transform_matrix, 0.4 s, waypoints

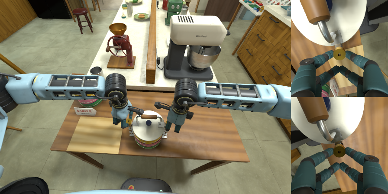R 374 -101 169, 0 0 -100, 96 -27 0, 20, tips 18 -18 131, 19 18 131, -19 6 128, -19 -6 127. L 382 115 168, 0 0 -100, -96 27 0, 19, tips 19 17 130, 19 -18 131, -19 -6 126, -19 5 126. Base. Head 4 53. Camera 129 5 683, 60 4 -80, 6 -100 0
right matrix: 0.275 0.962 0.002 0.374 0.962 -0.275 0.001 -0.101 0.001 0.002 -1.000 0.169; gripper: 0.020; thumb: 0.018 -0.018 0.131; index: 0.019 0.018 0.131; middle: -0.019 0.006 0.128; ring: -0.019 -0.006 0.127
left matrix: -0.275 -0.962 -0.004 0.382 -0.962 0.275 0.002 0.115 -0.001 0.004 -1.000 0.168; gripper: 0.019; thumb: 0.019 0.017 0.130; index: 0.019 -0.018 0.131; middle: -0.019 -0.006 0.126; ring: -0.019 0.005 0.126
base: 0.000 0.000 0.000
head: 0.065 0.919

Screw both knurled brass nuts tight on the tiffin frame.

right matrix: 0.826 0.564 0.001 0.363 0.564 -0.826 -0.001 -0.094 0.000 0.001 -1.000 0.169; gripper: 0.006; thumb: 0.018 -0.018 0.130; index: 0.019 0.017 0.131; middle: -0.019 0.005 0.128; ring: -0.019 -0.007 0.127
left matrix: -0.827 -0.563 0.004 0.392 -0.563 0.827 0.000 0.108 -0.003 -0.002 -1.000 0.169; gripper: 0.006; index: 0.019 -0.019 0.131; middle: -0.019 -0.006 0.125; ring: -0.019 0.005 0.125
head: 0.064 0.918
